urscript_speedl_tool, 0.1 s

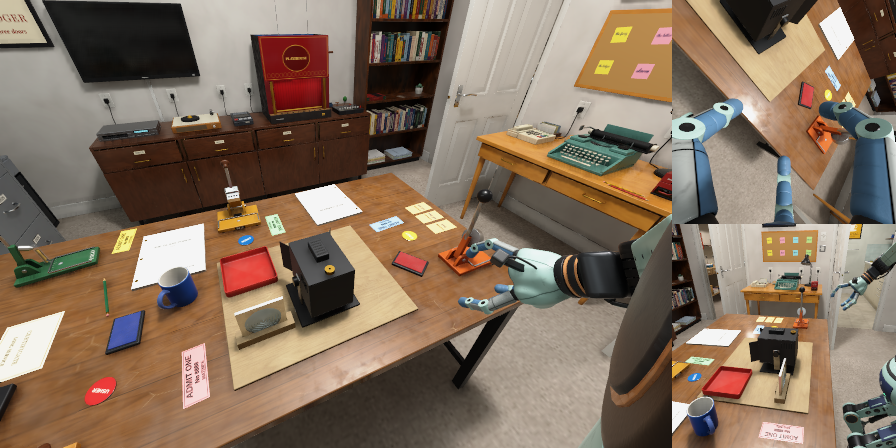R 284 400 347, -33 74 59, 70 -23 68, 93, tips 0 -59 147, 45 26 147, -45 26 147. Base. Camera 1431, 0 60 80, 100 0 0

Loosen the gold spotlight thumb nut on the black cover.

speedl(in_tool([0.000, 0.000, 0.000, 0.00, 0.00, 0.00]), a=5)
rq_move(121)
set_thumb([0.000, 0.025, 0.000])
set_index([-0.031, -0.018, 0.000])
set_middle([0.031, -0.018, 0.000])
set_base([0.000, 0.000, 0.00])
